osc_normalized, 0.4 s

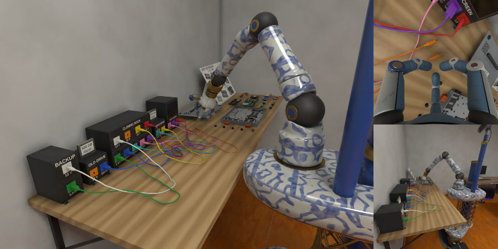R 552 -296 81, 46 -15 -87, 10 -97 22, 18, tips 0 -17 133, 15 8 132, -15 9 133. Base. Camera 42 841 494, 43 -83 -34, -89 -45 -4

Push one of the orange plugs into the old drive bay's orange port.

[-0.062, -0.023, -0.167, -0.004, 0.095, -0.188, 0.75, 0.000, 0.000, 0.000, 0.000, 0.000, 0.000, 0.000, 0.000, 0.000, 0.000, 0.000, 0.000]
